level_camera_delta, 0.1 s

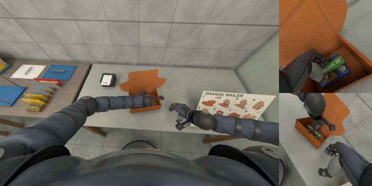R 220 601 211, -1 100 0, -34 0 94, 60, tips 15 10 124, 21 85 125, 4 84 125, -12 85 121, -27 83 111. L 42 705 377, 0 100 3, 15 3 -99, 25, tips 15 -21 125, 21 -61 126, 4 -61 125, -13 -59 122, -27 -57 110. Base. Head 0 58. Camera 767, 0 85 53, 100 0 0

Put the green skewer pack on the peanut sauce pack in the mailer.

R500500500500500500501t500500500i500500500m500500500r500499500l499504499 L500509499500500500485t500487498i499507498m500506498r500500500l500500500 B500500500
